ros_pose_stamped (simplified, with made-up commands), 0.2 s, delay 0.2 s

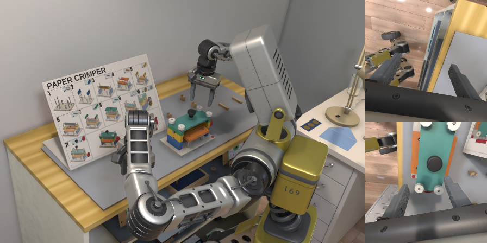R 364 -227 201, 1 0 -100, 100 1 1, 63. L 359 254 170, 0 0 -100, 94 -33 0, 86. Base. Camera -97 1053 1016, 31 -77 -56, -89 -44 10
right_pose: {position: {x: 0.3640, y: -0.2270, z: 0.2008}, orientation: {x: 0.704, y: 0.710, z: 0.002, w: 0.003}}
right_gripper: {position: 0.0626}
left_pose: {position: {x: 0.3591, y: 0.2539, z: 0.1699}, orientation: {x: -0.816, y: -0.578, z: 0.001, w: 0.000}}
left_gripper: {position: 0.0859}
base: {forward: 0.0000, left: 0.0000, turn_left: 0.000}

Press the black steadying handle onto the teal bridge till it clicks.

right_pose: {position: {x: 0.3377, y: -0.2527, z: 0.2250}, orientation: {x: 0.703, y: 0.711, z: 0.000, w: 0.002}}
right_gripper: {position: 0.0802}
left_pose: {position: {x: 0.3589, y: 0.2539, z: 0.1696}, orientation: {x: -0.816, y: -0.578, z: 0.001, w: 0.000}}
base: {forward: -0.0001, left: 0.0000, turn_left: 0.000}
